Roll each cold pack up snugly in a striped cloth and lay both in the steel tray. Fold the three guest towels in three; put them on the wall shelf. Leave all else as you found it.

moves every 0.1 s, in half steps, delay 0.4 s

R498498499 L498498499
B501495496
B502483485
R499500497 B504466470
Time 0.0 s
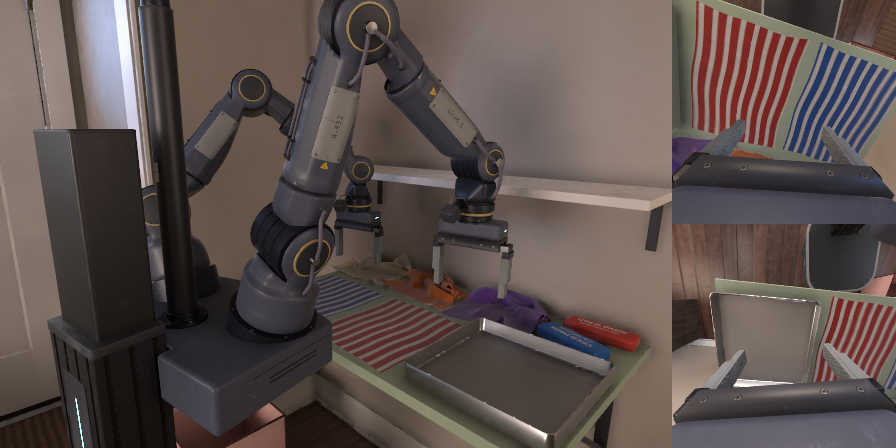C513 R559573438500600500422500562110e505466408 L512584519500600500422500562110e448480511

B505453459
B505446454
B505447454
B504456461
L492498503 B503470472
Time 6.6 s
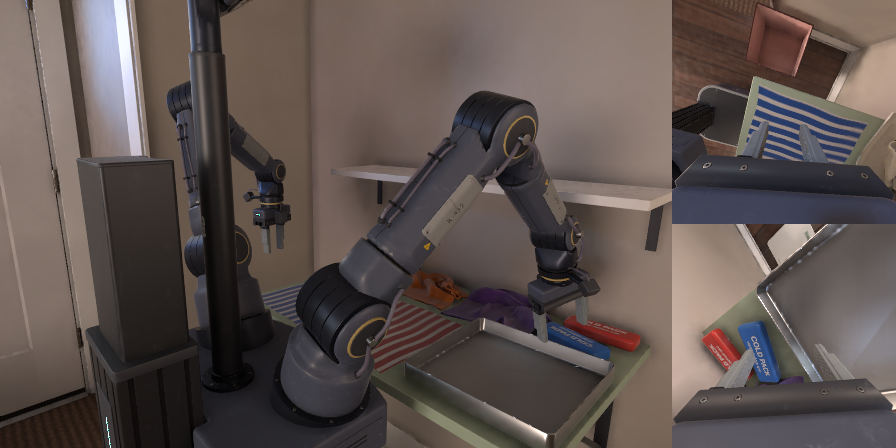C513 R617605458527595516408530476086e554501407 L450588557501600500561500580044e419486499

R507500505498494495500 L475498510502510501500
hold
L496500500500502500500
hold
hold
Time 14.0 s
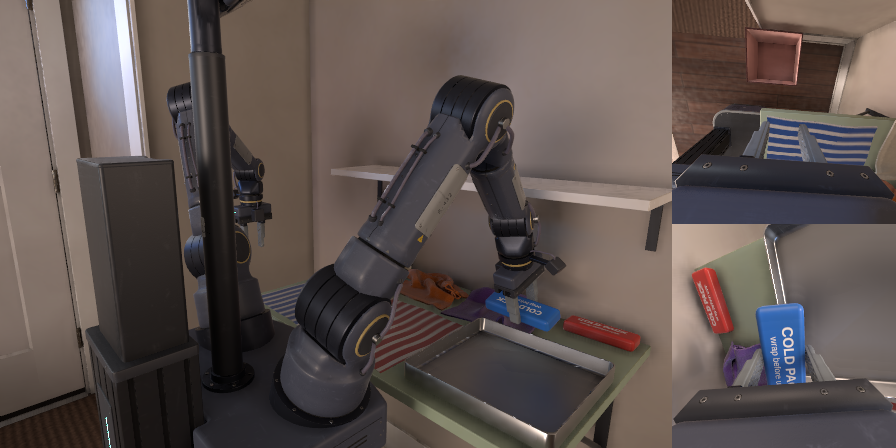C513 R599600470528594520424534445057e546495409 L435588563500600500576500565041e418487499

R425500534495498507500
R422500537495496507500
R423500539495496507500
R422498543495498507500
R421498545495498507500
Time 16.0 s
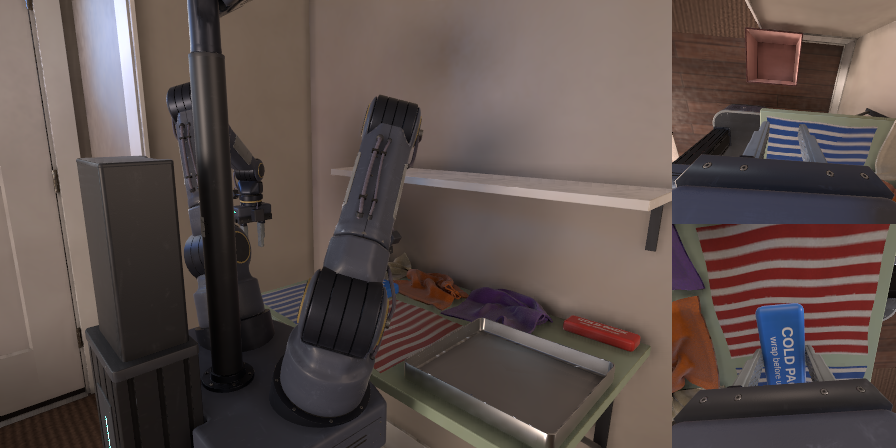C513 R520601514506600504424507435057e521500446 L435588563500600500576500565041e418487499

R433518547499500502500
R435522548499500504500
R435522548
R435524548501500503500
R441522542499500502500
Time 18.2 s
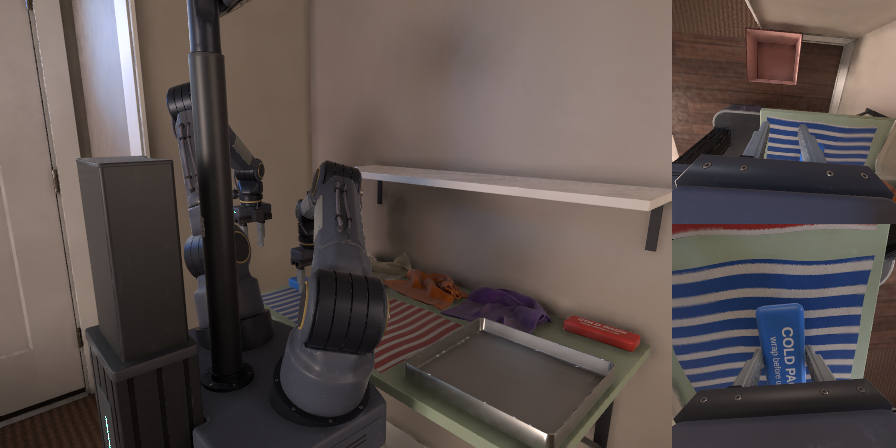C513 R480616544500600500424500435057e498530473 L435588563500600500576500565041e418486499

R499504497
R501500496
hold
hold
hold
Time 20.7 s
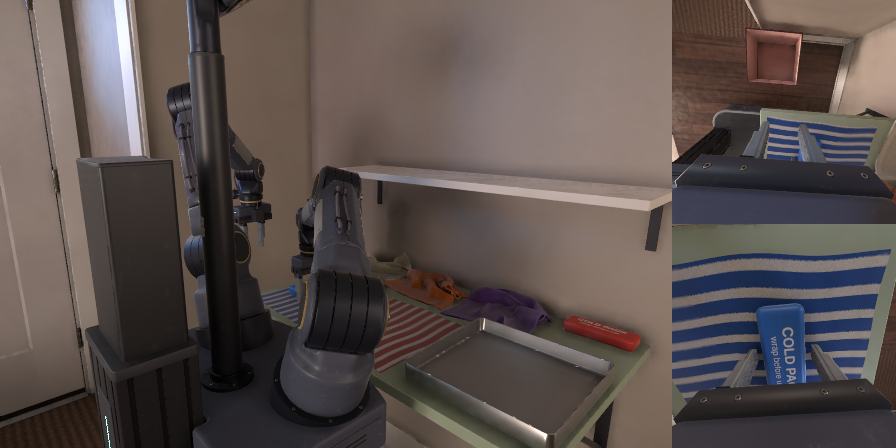C513 R480621544500600500424500435076e498532474 L435588563500600500576500565041e418486499

R499456497
R499450497
R501452496502500501496
R514458490503500499500
R528466483504500495500
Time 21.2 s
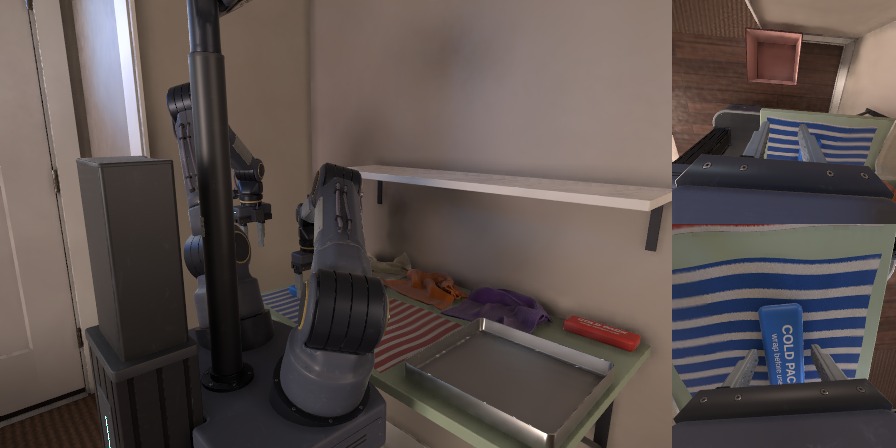C513 R480617544500600500424500435076e498531473 L435588563500600500576500565041e418486499

R547472473505500493500
R563474464507500494500
R579476455507502494496
R587480450504502495500
R593482447505500493496
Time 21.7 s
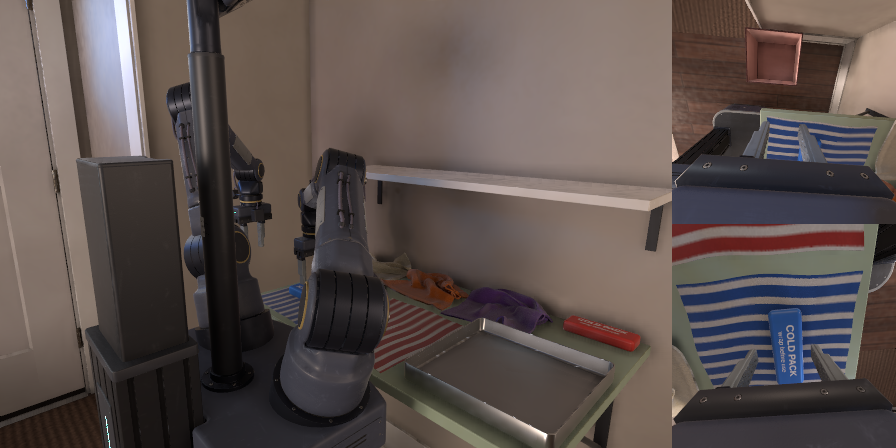C513 R484606542502600502424503435074e500523470 L435588563500600500576500565041e418486499

R593486447505500493500
R590490448505500493496
R582494452505500493500
R580496453505500493496
R578498452507500492500
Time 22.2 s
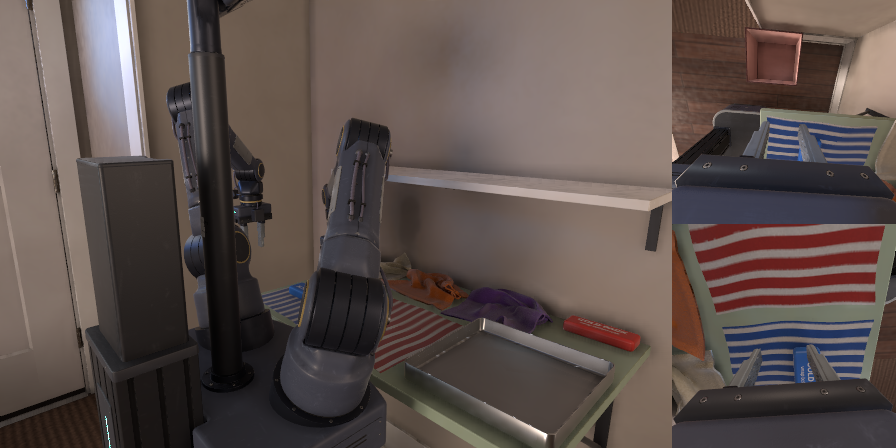C513 R505601530507599507425510435064e511509458 L435588563501600500576500565041e418487499

R576500452507500492496
R574498451507500492500
R576498452507500492496
R577498450505500491500
R577500448505500491496
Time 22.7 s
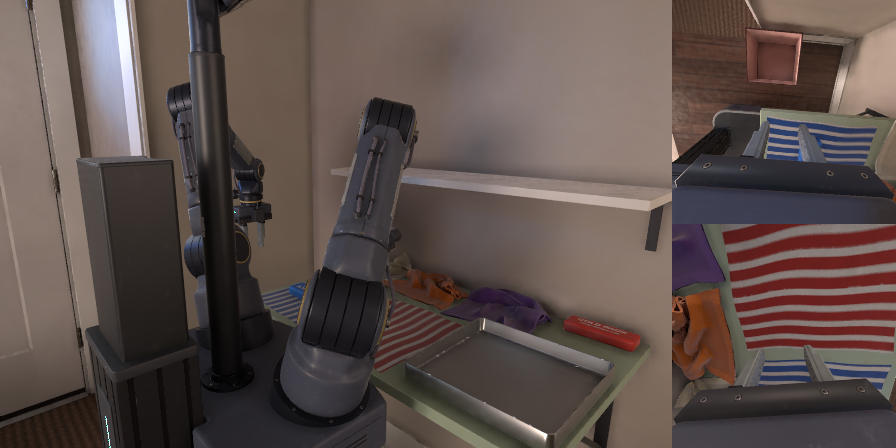C513 R527600518513598513425518436052e521500446 L435588563501600500576500565041e418487499

R575500447507500492500
R578500446507500492496
R578500446507502492500
R577500448507500492496
R575498449508500490500
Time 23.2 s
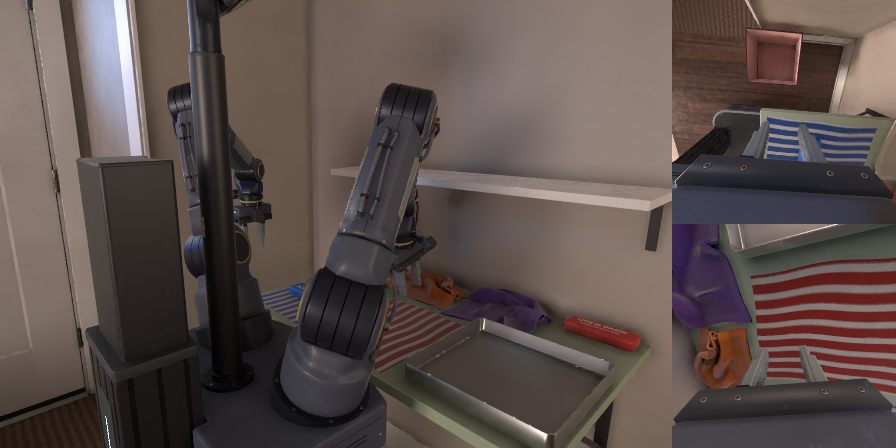C513 R547601506520596518427527437044e527495435 L435588563501600500576500565041e418487499

R577498450506500489496e513494471
R577500450505500491500e515498471
R576502452507500492496
R576502452507502492500
R577500454507502492496
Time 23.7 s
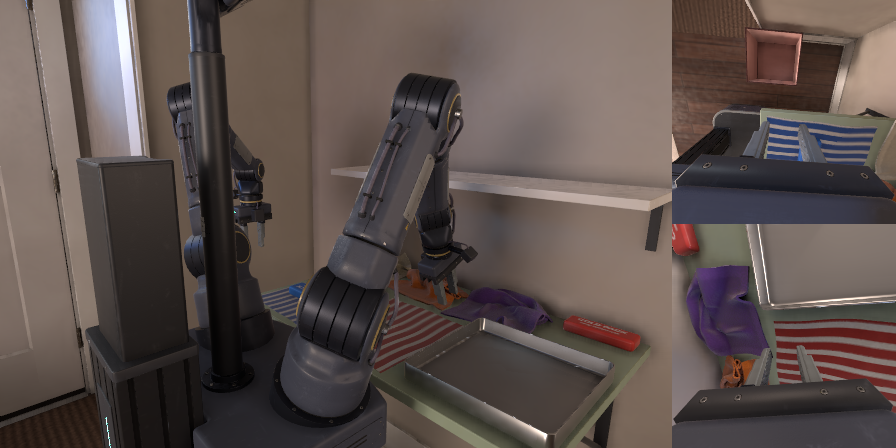C513 R567601492528593525429537440032e533492424 L435588563500600500576500565041e418487499

R576500458507500492500
R574500464507500492496
R573500466508500490500
R571500469508500490496
R570500473505500491500
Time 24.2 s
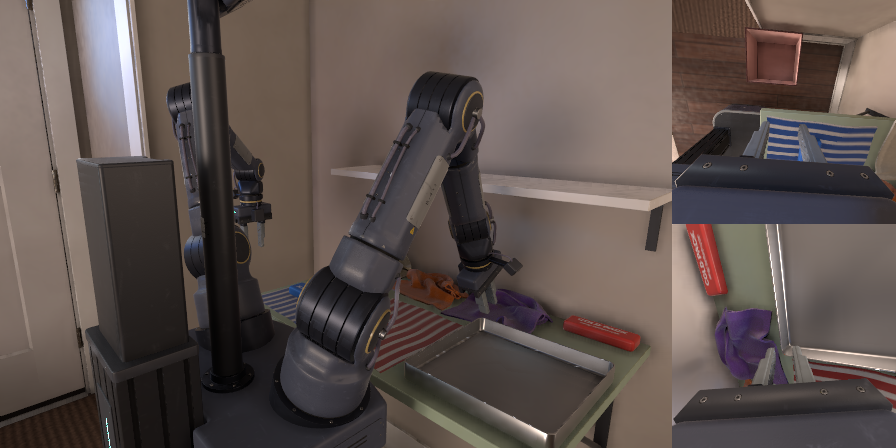C513 R587601481534589530432545442024e538493417 L435588563500600500576500565041e418487499

R571502477505500491496
R569502481507500492500
R569502488507500492500
R571502493507500492500
R578508502507500494500
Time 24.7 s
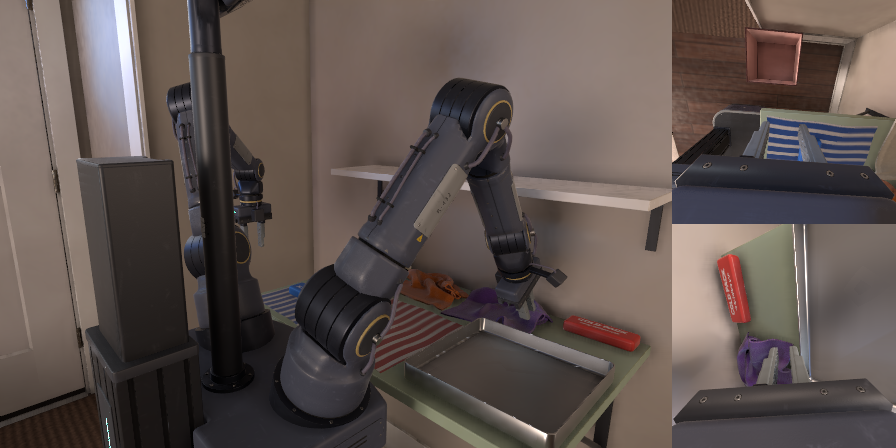C513 R607602473541584535436554445012e546496410 L435588563500600500576500565041e418487499

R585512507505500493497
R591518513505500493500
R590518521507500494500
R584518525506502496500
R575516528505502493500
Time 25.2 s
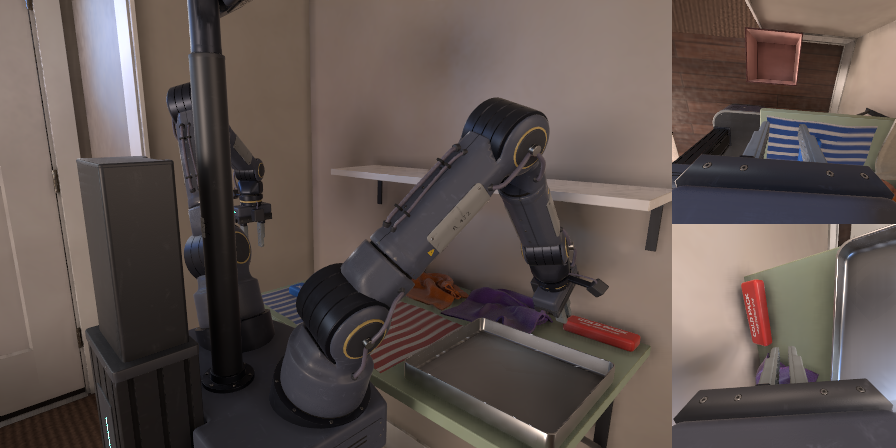C513 R626604471546579540440561448008e557504406 L435588563501600500576499565041e418487499

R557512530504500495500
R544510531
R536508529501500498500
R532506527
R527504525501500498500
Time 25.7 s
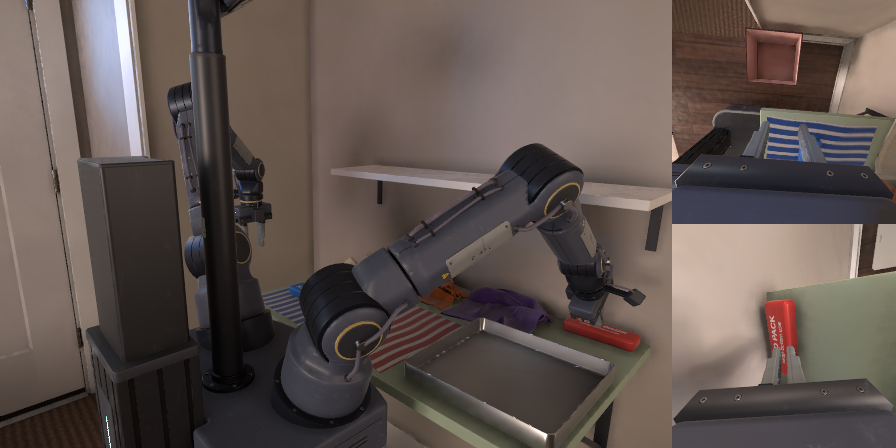C513 R648609478550575543442566451008e571520406 L436588563500600500576500565041e418487499

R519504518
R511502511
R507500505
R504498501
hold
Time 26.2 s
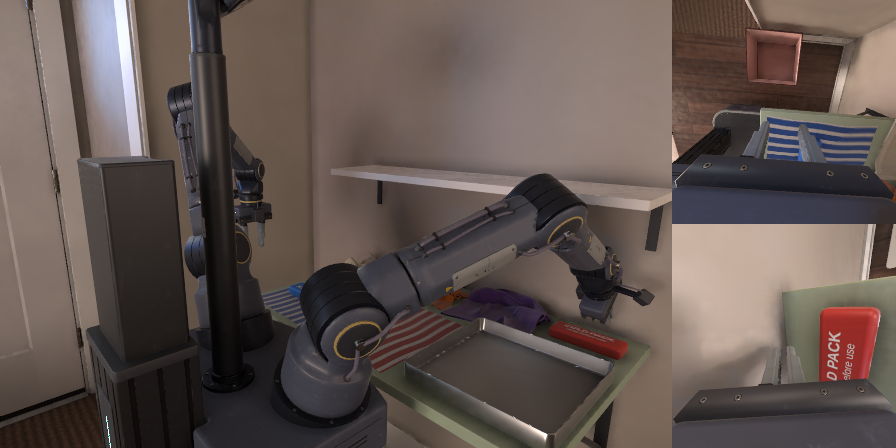C513 R657611485550575544443566452008e576531411 L436588563500600500576500565041e418487499

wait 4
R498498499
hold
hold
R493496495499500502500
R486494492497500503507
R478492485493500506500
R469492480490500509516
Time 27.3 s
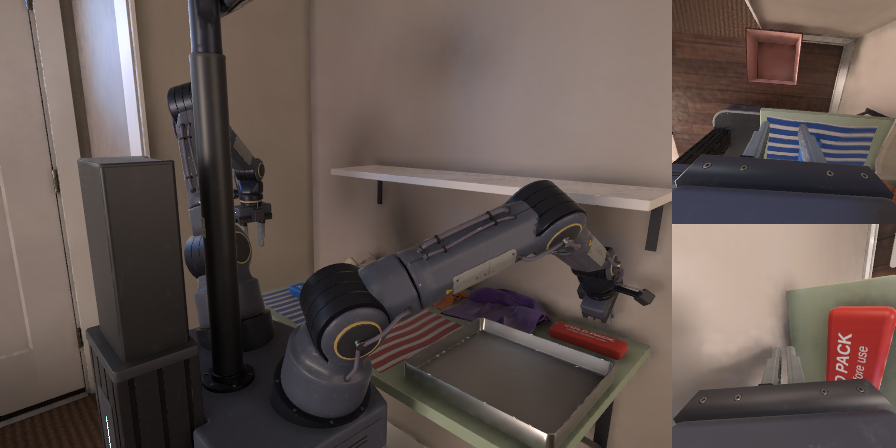C513 R659611486550575544443567452008e577534412 L436588563500600500576500565041e418487499

R464492476489500513500
R462492475487500517509
R464496476485500518500
R466498477485498516518
R470500478485498516500
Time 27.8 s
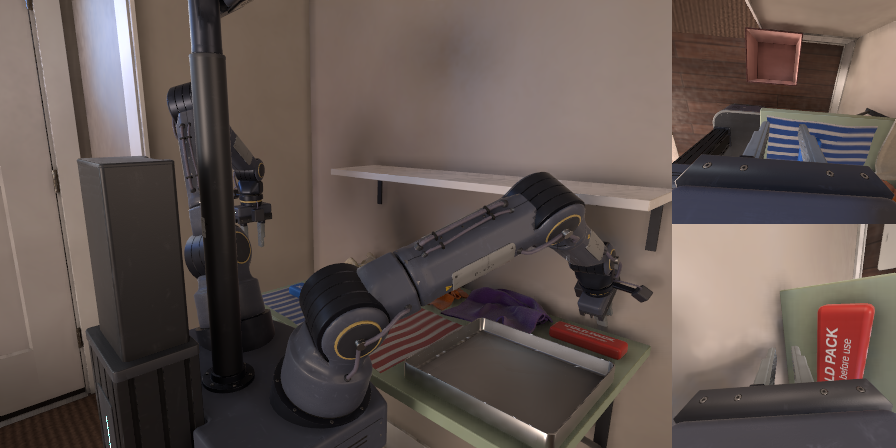C513 R655610484547578540440562449024e575530411 L436588563500600500576500565041e418487499

R472502479485500516526
R474504484487500517500
R478508485487500517519
R485510488488500515500
R490512492489500513500
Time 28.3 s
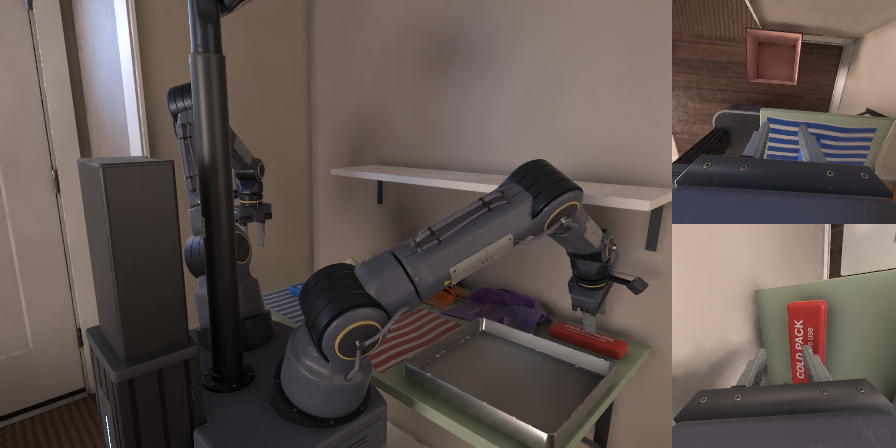C513 R646610478535589530433546442051e574526410 L435588563500600500576500565041e418487499

R494512493489500511500
R495512496492500510500
R497514497493500508500
R498514499493500508500
R500516500493500508500
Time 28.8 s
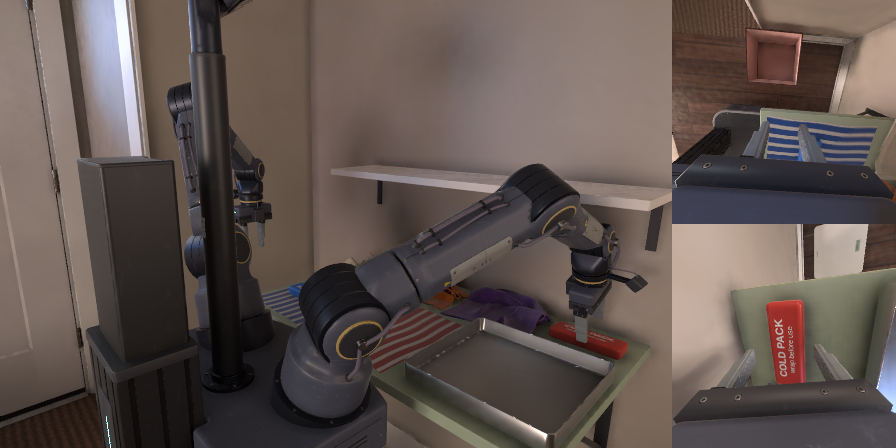C513 R641612475522596520428529437084e574528413 L436588563500600500576500565041e418487499

R500518500493500508500
R502518501493500506500
R502516501496500505500
R500510500496500505500
R500506500
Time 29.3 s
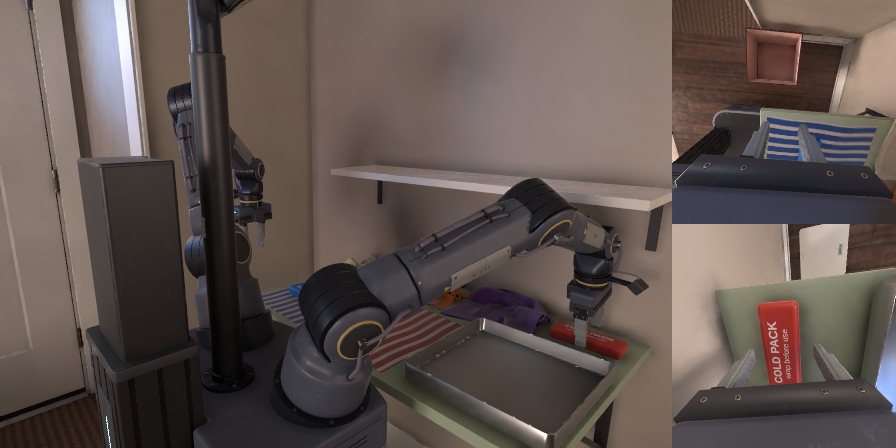C513 R641616474514598513426519436084e576535418 L435588563500600500576500565041e418487499

R500502500
hold
hold
R499498497500500500496
hold
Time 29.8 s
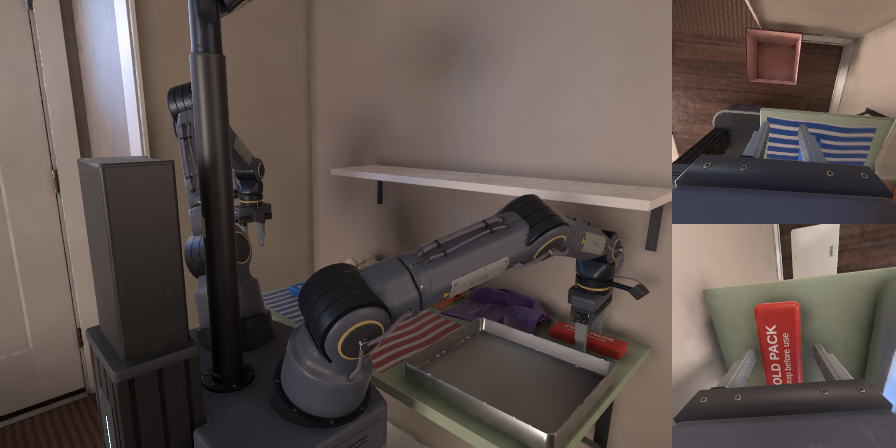C513 R641620475509599508425512435084e577541422 L436588563500600500576500565041e418487499

hold
R498498499500500500496
R498498499500500500496
R498500499500500500496
R498500499500500500496
R498498499500500500496
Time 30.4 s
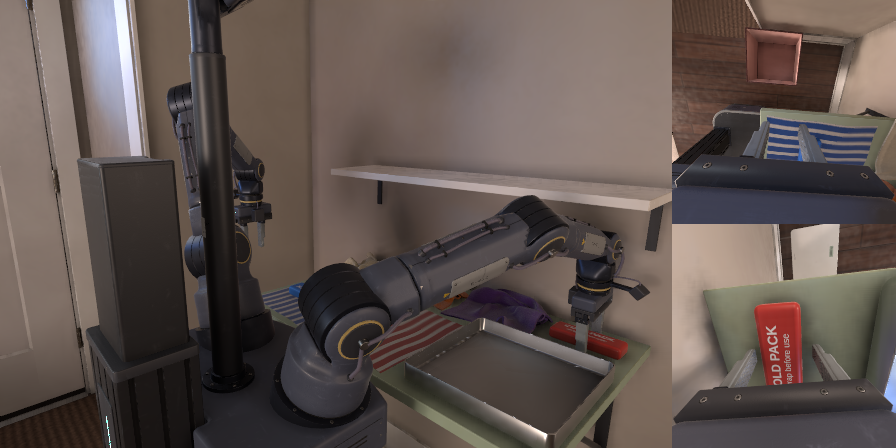C513 R641620475509599508425512435077e577541422 L435588563500600500576500565041e418487499

R498498499500500500496
R499498497500500500496
R499498497500500500496
R499498497500500500496
R498498499500500500496
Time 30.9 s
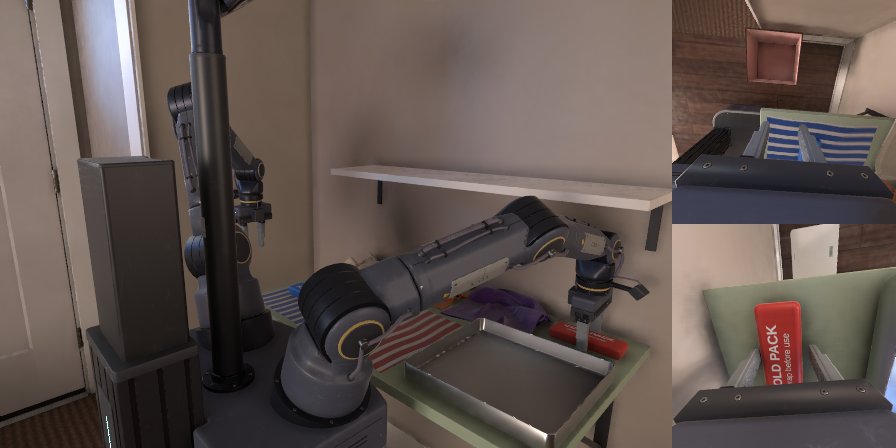C513 R641620475509599508425512435068e577542423 L436588563500600500576500565041e418487499

R498498499500500500496
R498498499500500500496
hold
hold
R499500497500500500496
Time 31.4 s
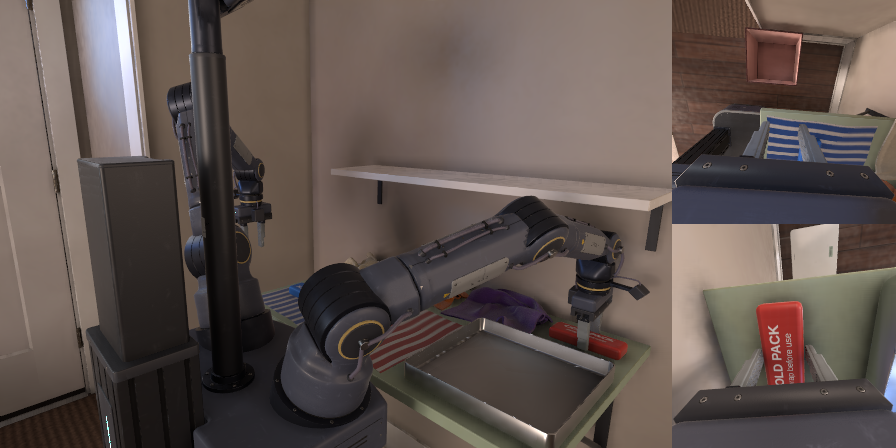C513 R641620475509599508425512435058e577542423 L436588563500600500576500565041e418487499

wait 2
R498496499503500499500
R498494499504500495500
R499486497507500492500
R498478495508502490500
R494468493512502485500
R488460491515500482500
R482452487519500479500
R474450484519500479500
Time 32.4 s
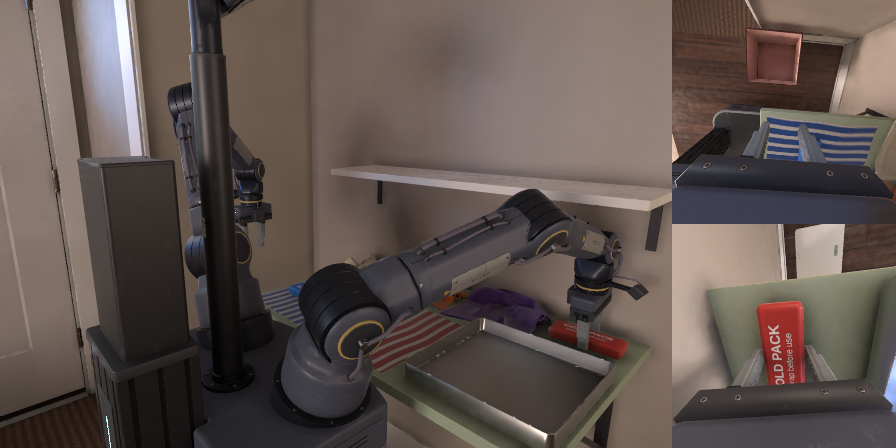C513 R641619475513599511426517435058e576539420 L436588563500600500576500565041e418487499

R465458480515500484500
R457466479511498489500
R441476482503500497500
R425480483499500504500
R412484488495500507500
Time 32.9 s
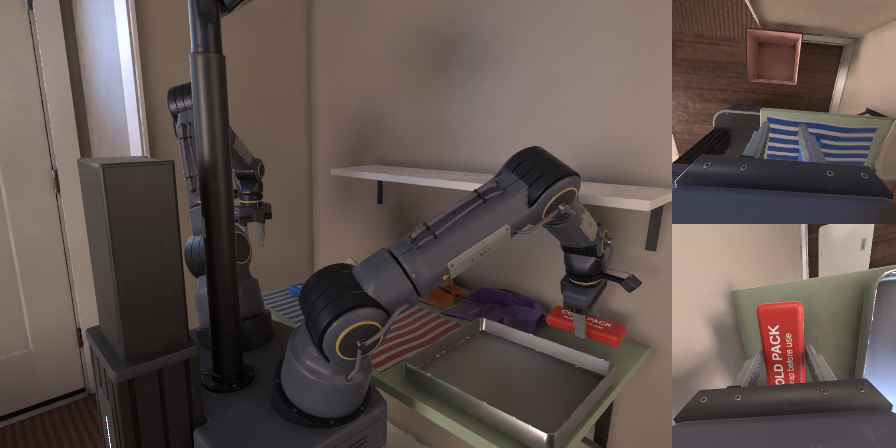C513 R637609472529592525430538440058e571521408 L435588563500600500576500565041e418487499

R405486490495500507500
R401488495495500507500
R401492497493500506500
R408496501493500506500
R412498507493500508500
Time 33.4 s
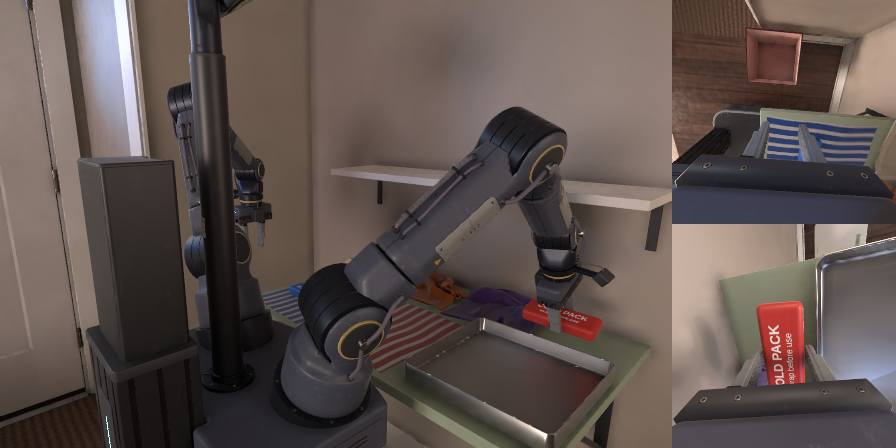C513 R619604468530592526430539440058e561507402 L436588563500600500576500565041e418487499

R415500511493500508500
R411500514493498508500
R411500515495498509500
R407502519494500511500
R406504522492500510500
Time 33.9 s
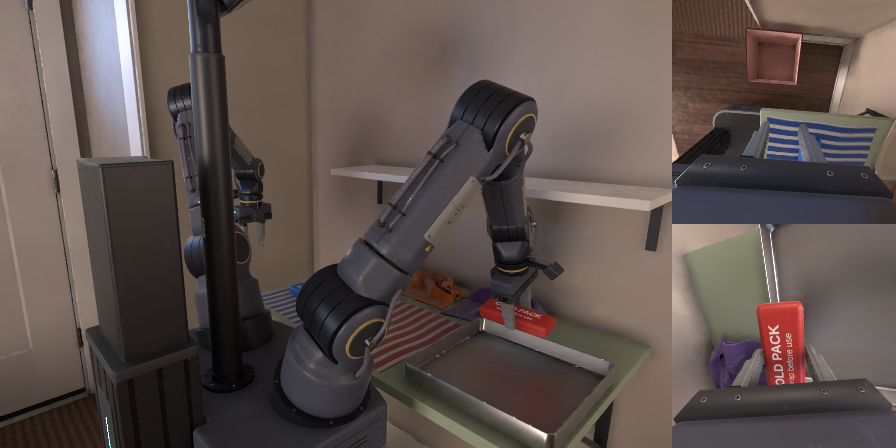C513 R595603469524595520428532438058e551498402 L435588563500600500576500565041e418487499

R407504527492500510500
R408506527493500508500
R410506528493500508500
R413506527494500511500
R414506530494500511500
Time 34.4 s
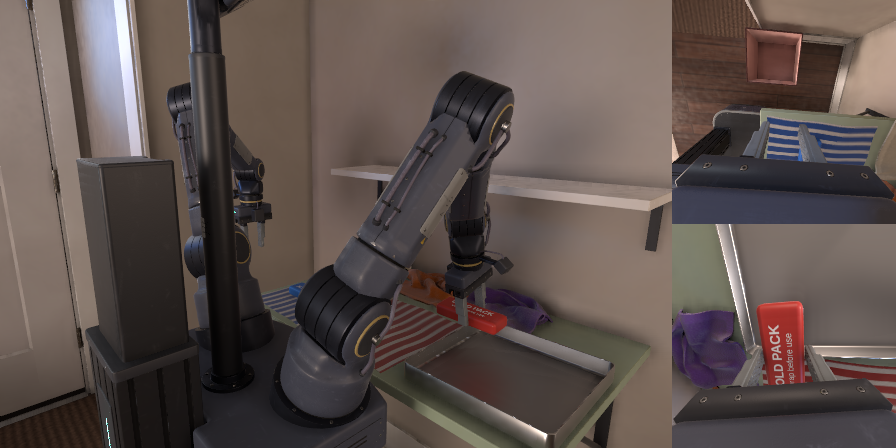C513 R571604474517598514426522436058e546495408 L435588563500600500576500565041e418487499

R421506528492500510500
R425508527493500508500
R430510527493500508500
R437510525495500509500
R445514522495500507500
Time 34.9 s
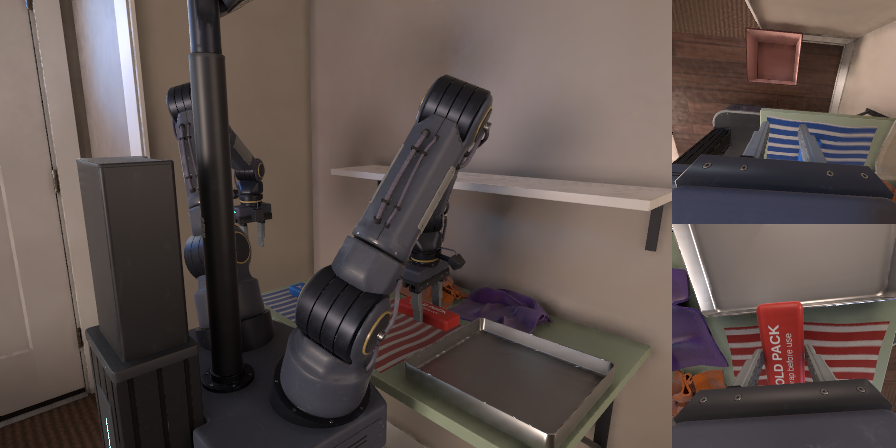C513 R548606482509599508425512435058e542495417 L435588563500600500576500565041e418487499

R450518520498500506500
R457522518499500504500
R467522513499500504500
R478516509
R487508506
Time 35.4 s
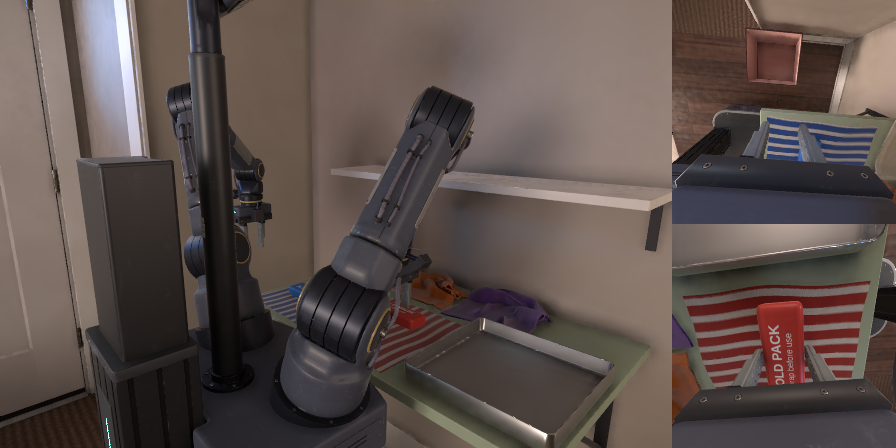C513 R532609489502600501424503435058e540498429 L435588563500600500576500565041e418487499

R495502502
hold
hold
hold
hold
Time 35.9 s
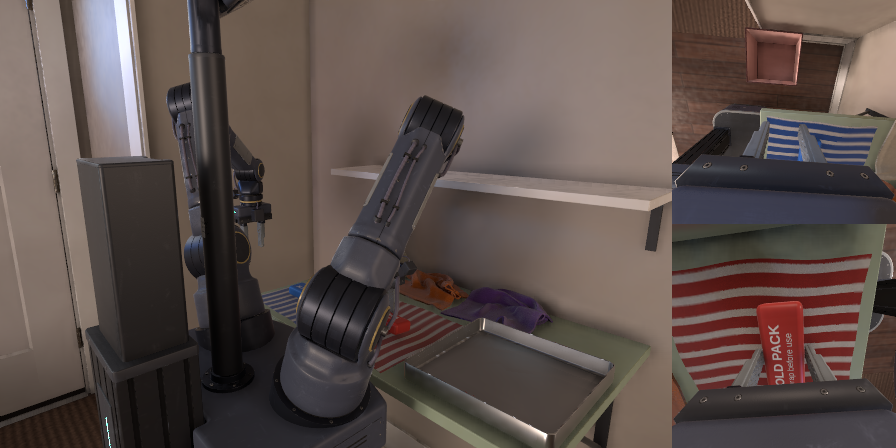C513 R525614492500600500424500435058e538501436 L435588563500600500576500565041e418487499

R500502496
R500506496501500498500
R500512496501498496500
R501516498504498495500
R500518496504500495500
R500518496504500495500
R500514496504500495500
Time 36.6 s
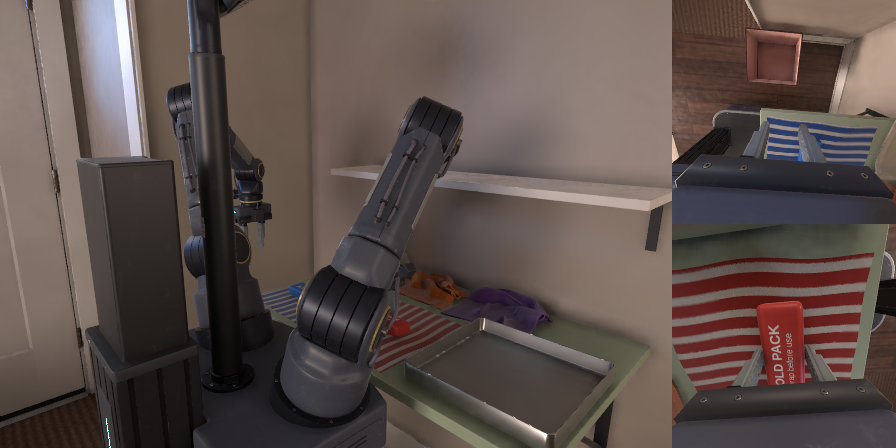C513 R525615492501600501424501435058e538501437 L435588563500600500576500565041e418487499

R501508498
hold
hold
R501498498500500500500
hold
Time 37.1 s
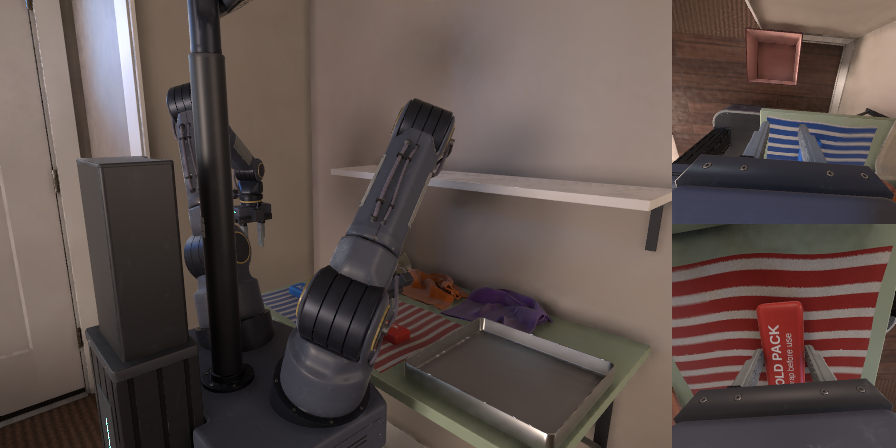C513 R525620492505600504425507435058e535502440 L435588563500600500576500565041e418487499

hold
hold
hold
R499500497500500500520
hold
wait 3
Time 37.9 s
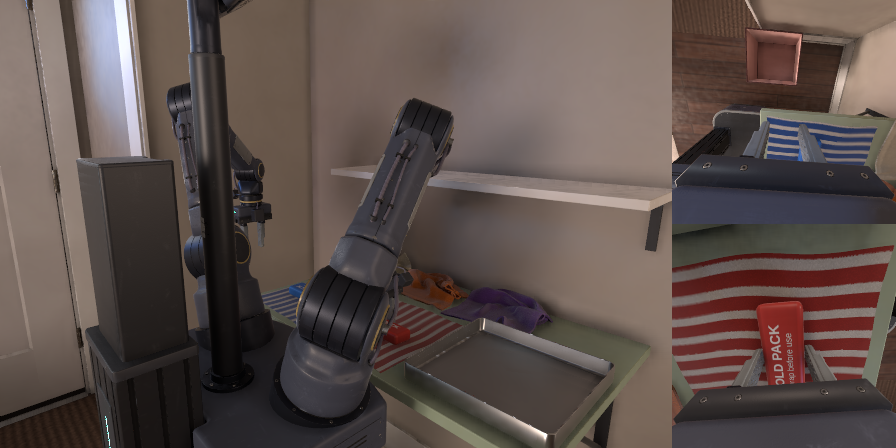C513 R525620492506600504425507435058e535502440 L435588563500600500576500565041e418487499

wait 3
R501496498
R501492496499500502500
R500480496
R500470496499500504500
R497458497499500504500
R497454497499500504496
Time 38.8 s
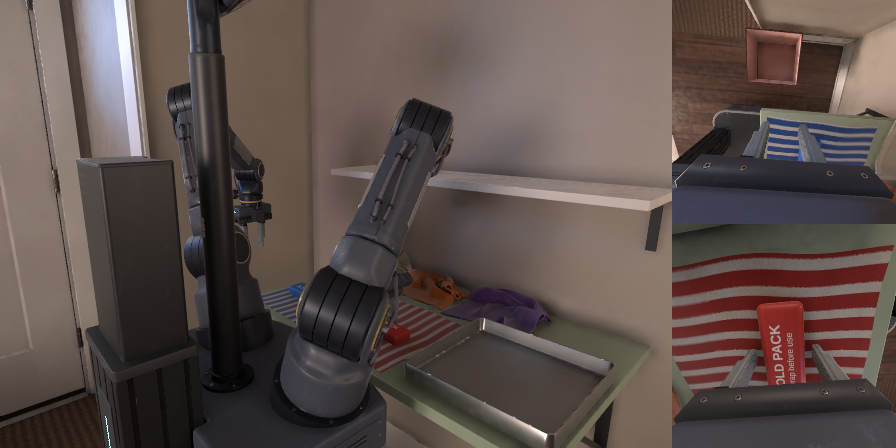C513 R525620492506600504425507435078e535502440 L435588563500600500576500565041e418487499

R492452493496500505500
R490456488496500505500
R490468488497500503500
R492480488497500503496
R494490493499500502496
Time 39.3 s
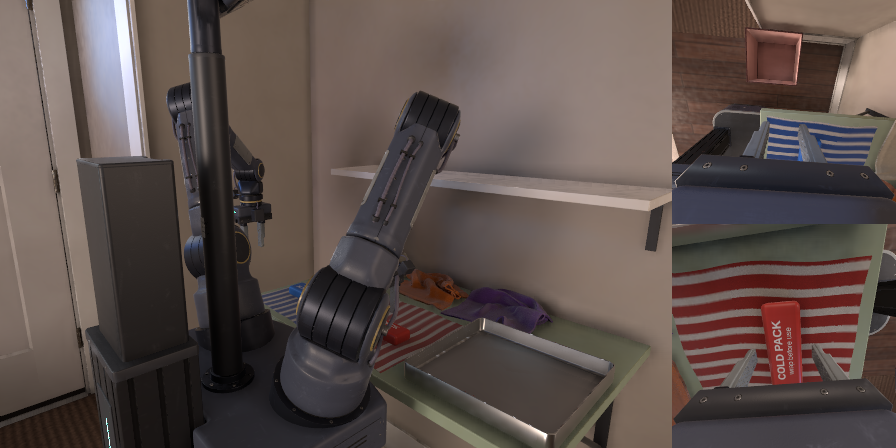C513 R525612491503600503425504435078e536499434 L435588563500600500576500565041e418487499

R499496497500500500496
R499500497500500500496
R499500497500500500496
R499498497500500500496
R501498498500500500496
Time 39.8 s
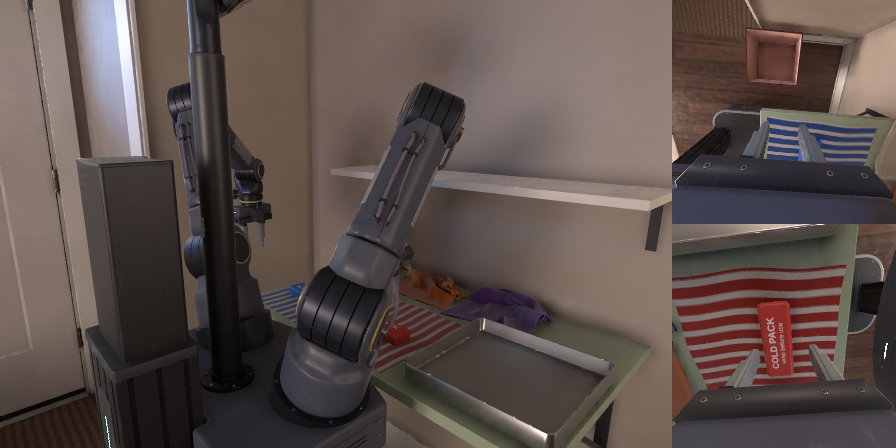C513 R523604489500600500424500435070e536496429 L435588563500600500576500565041e418487499

hold
hold
hold
B498503500
B493513500
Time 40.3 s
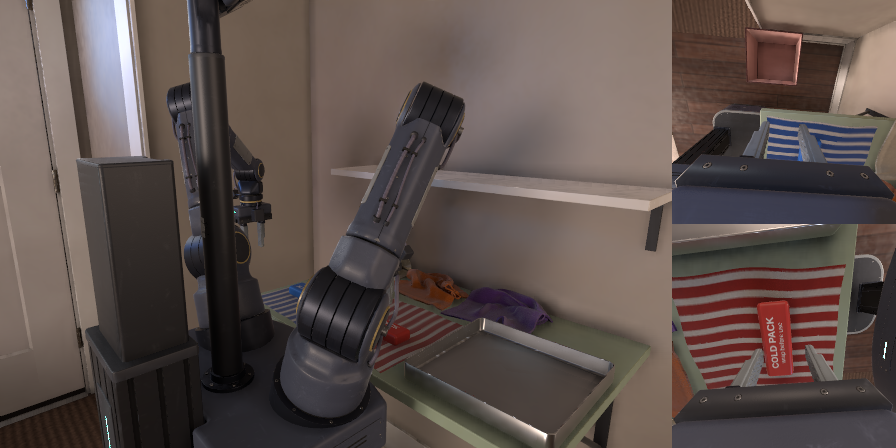C513 R522604489500600500424500435060e536496430 L435588563500600500576500565041e418487499

B486527500
B480540500
B476549500
B473553499
B474551499
B478543500
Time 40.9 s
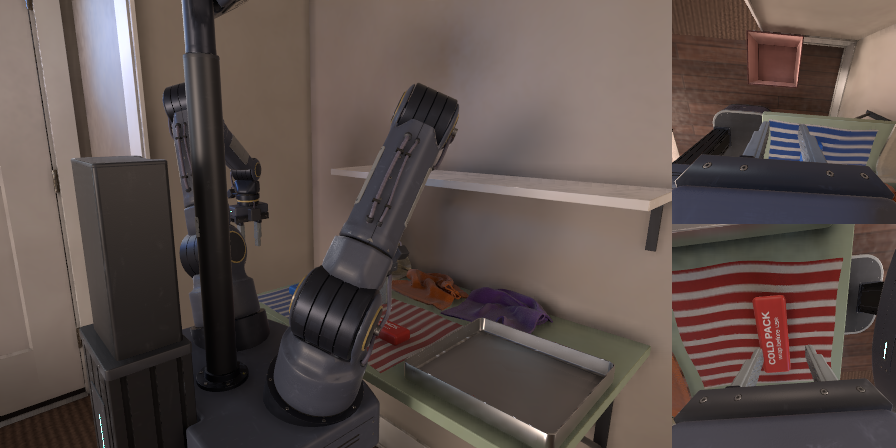C513 R518604491499600500424500435060e531496432 L431588565500600500576500565041e413487501

B483533500
B490519500
L504496495
hold
hold
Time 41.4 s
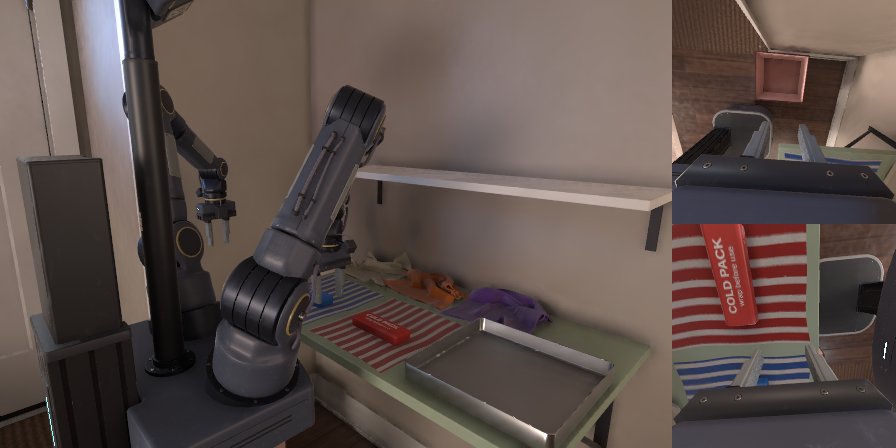C513 R491604502500600500424500435060e504496442 L404588576501600500576499565041e387487512

hold
hold
hold
hold
R499498497 L510500491
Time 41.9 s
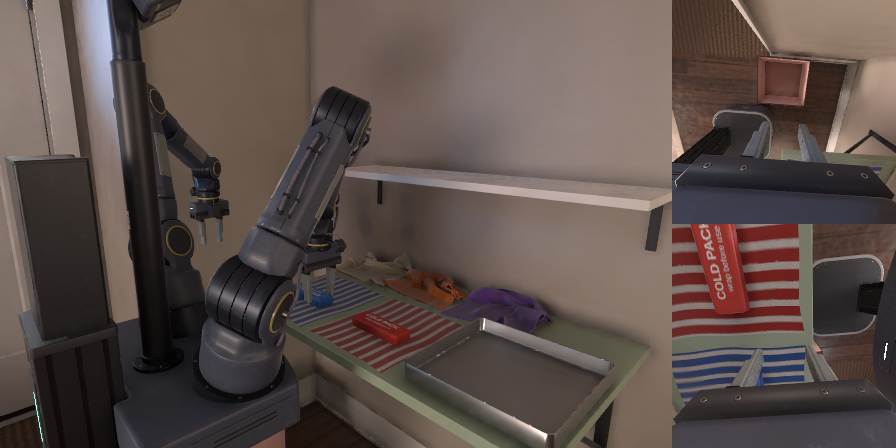C513 R487604504500600500424500435060e500496444 L400588578500600500576500565041e382487514

R498500499500500500496 L521504484
R495500502 L540510472
R492500503 L555514463500500500497
R490502503 L566522455
R490504505 L574526451
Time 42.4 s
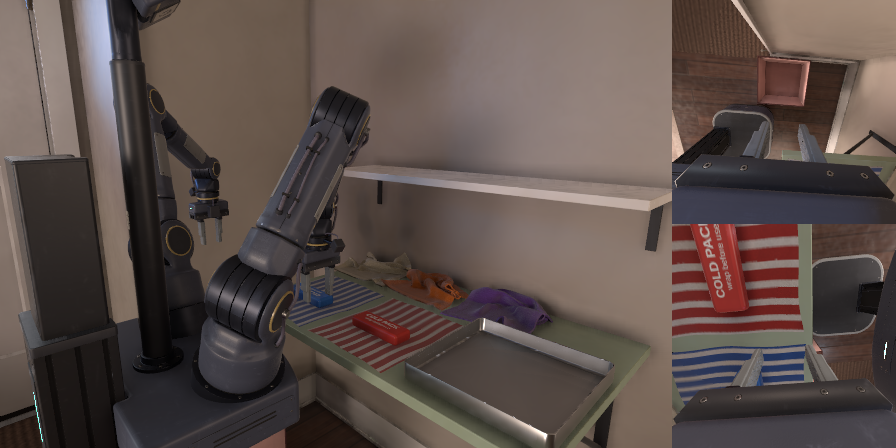C513 R486604504500600500424500435060e499496444 L400588578500600500576500565041e382487514

R490506505500500500496 L574528451
R489506507 L570528451
R490508505502500501496 L564530454500500500500
R490510505 L561532457
R490512505500500500496 L555532461
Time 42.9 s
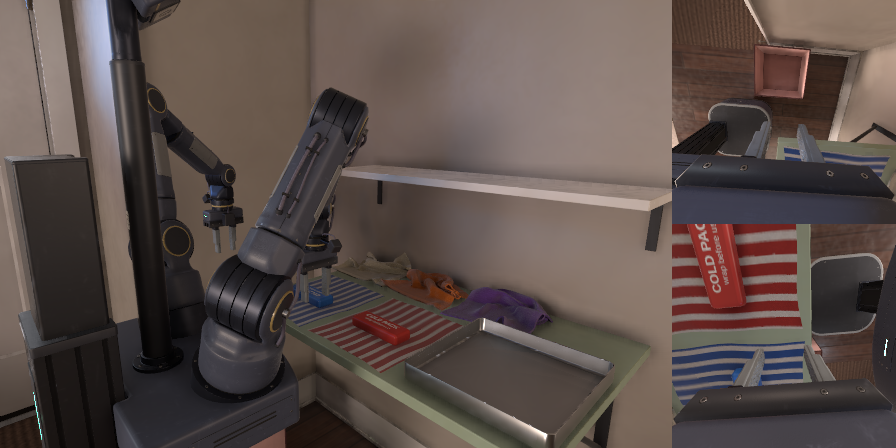C513 R484605505500600500424500435056e499497446 L414593569500600500576500565038e383487515

R490512505 L550532463
R488514504501500498496 L545534466
R488514504 L540536468
R488518504500500500496 L535536470
R490524505 L532538472
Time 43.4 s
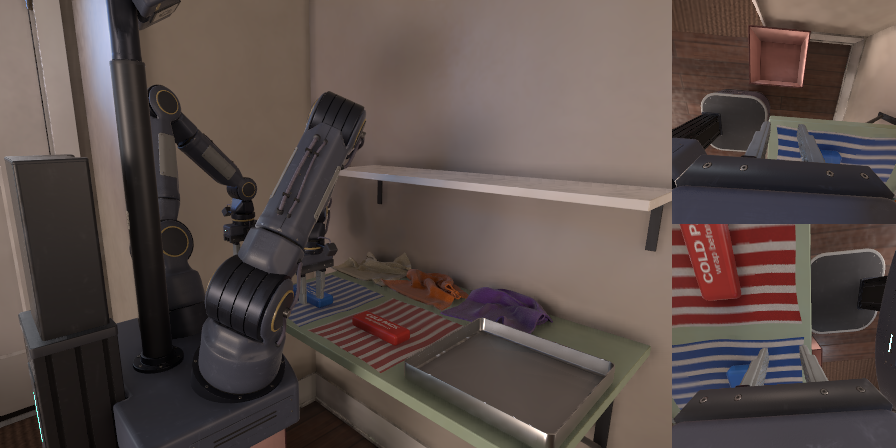C513 R481608507500600500424500435044e498498450 L431602558500600500576500565038e389488520

R490526505 L526536478
R490526503 L519532484
R493518502 L513522488
R494510500 L507512492
R496504499
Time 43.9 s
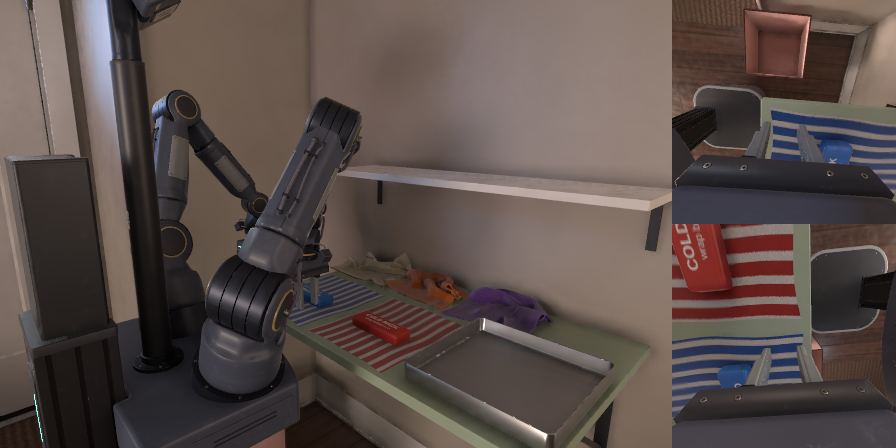C513 R479613509500600500424500435036e496501454 L442612550500600500576500565038e400490527

L499500497
hold
hold
R501498498
hold
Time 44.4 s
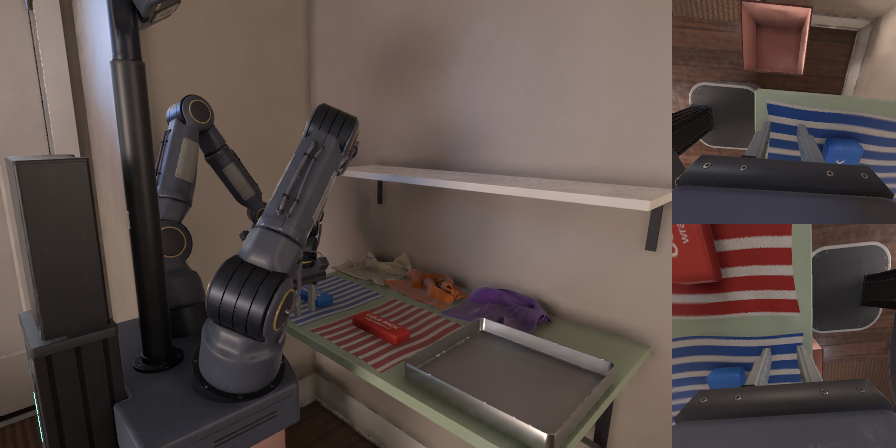C513 R477617510500600500424500435036e495503458 L445617547500600500576500565038e406493530

R501498498
hold
R501498498
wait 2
R501502498 L501502498
R499504497 L500504500
R500510496 L497508501
R498512495 L497512501
R498516495 L497516501
R496514494 L497514501
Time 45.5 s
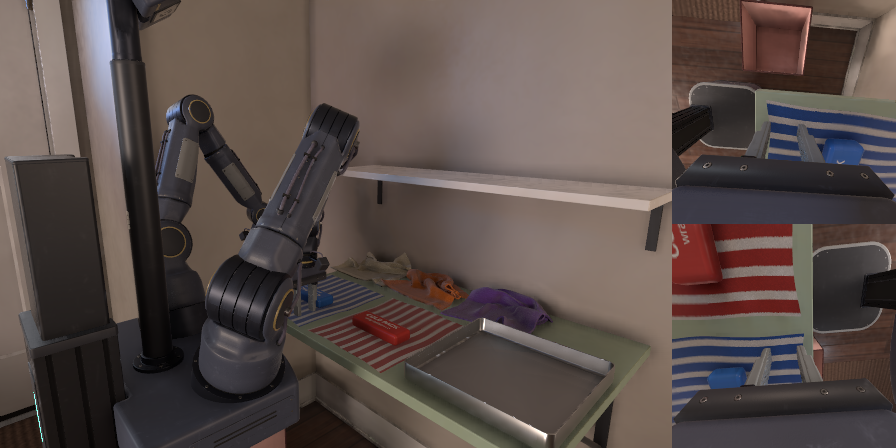C513 R477617510500600500424500435036e496503458 L445617547500600500576500565038e406493530

R498510495 L497510501
R499506497 L498506499
hold
hold
R499498497
